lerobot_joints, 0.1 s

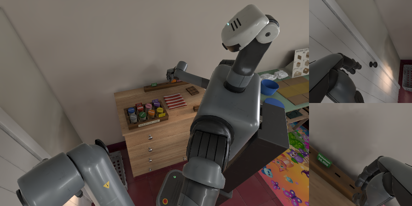R joints -16 36 7 106 10 -62 48, 455 -535 121, 5 -2 -100, 75 -66 5, 13, tips 17 32 124, 25 62 125, 6 62 124, -13 40 67. L joints -11 60 49 133 76 -101 17, 397 458 457, 0 0 -100, -100 0 0, 96, tips 17 13 122, 29 -106 123, 6 -107 125, -18 -107 121. Torso joints 928. Base. Camera 116 473 920, 30 -63 -72, -89 -45 2
{"right_j1.pos": -16.3, "right_j2.pos": 36.3, "right_j3.pos": 7.3, "right_j4.pos": 106.3, "right_j5.pos": 9.9, "right_j6.pos": -61.8, "right_j7.pos": 47.8, "right_grip.pos": 14, "right_thumb_x.pos": 17.0, "right_thumb_y.pos": 32.1, "right_thumb_z.pos": 123.5, "right_index_x.pos": 24.8, "right_index_y.pos": 61.5, "right_index_z.pos": 124.7, "right_middle_x.pos": 5.6, "right_middle_y.pos": 61.6, "right_middle_z.pos": 124.2, "right_ring_x.pos": -13.1, "right_ring_y.pos": 40.4, "right_ring_z.pos": 66.6, "left_j1.pos": -10.9, "left_j2.pos": 60.2, "left_j3.pos": 48.7, "left_j4.pos": 132.8, "left_j5.pos": 75.7, "left_j6.pos": -100.7, "left_j7.pos": 16.9, "left_grip.pos": 100, "left_thumb_x.pos": 16.8, "left_thumb_y.pos": 12.6, "left_thumb_z.pos": 122.0, "left_index_x.pos": 29.1, "left_index_y.pos": -106.0, "left_index_z.pos": 123.5, "left_middle_x.pos": 5.6, "left_middle_y.pos": -106.9, "left_middle_z.pos": 124.6, "left_ring_x.pos": -18.0, "left_ring_y.pos": -107.0, "left_ring_z.pos": 121.0, "t1.pos": 927.8, "forward.pos": 0.0, "left.pos": 0.0, "turn_left.pos": 0.0}

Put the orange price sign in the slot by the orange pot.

{"right_j1.pos": -17.9, "right_j2.pos": 39.2, "right_j3.pos": 11.6, "right_j4.pos": 102.1, "right_j5.pos": 15.8, "right_j6.pos": -57.6, "right_j7.pos": 43.1, "right_grip.pos": 14, "right_thumb_x.pos": 17.1, "right_thumb_y.pos": 31.9, "right_thumb_z.pos": 123.5, "right_index_x.pos": 24.9, "right_index_y.pos": 61.4, "right_index_z.pos": 124.7, "right_middle_x.pos": 5.6, "right_middle_y.pos": 61.5, "right_middle_z.pos": 124.2, "right_ring_x.pos": -13.3, "right_ring_y.pos": 40.3, "right_ring_z.pos": 66.8, "left_j1.pos": -10.9, "left_j2.pos": 60.3, "left_j3.pos": 48.7, "left_j4.pos": 132.8, "left_j5.pos": 75.7, "left_j6.pos": -100.6, "left_j7.pos": 16.9, "left_grip.pos": 100, "left_thumb_x.pos": 16.8, "left_thumb_y.pos": 12.6, "left_thumb_z.pos": 122.0, "left_index_x.pos": 29.1, "left_index_y.pos": -106.0, "left_index_z.pos": 123.5, "left_middle_x.pos": 5.6, "left_middle_y.pos": -106.9, "left_middle_z.pos": 124.6, "left_ring_x.pos": -18.0, "left_ring_y.pos": -107.0, "left_ring_z.pos": 121.0, "t1.pos": 927.8, "forward.pos": 0.0, "left.pos": 0.0, "turn_left.pos": 0.0}
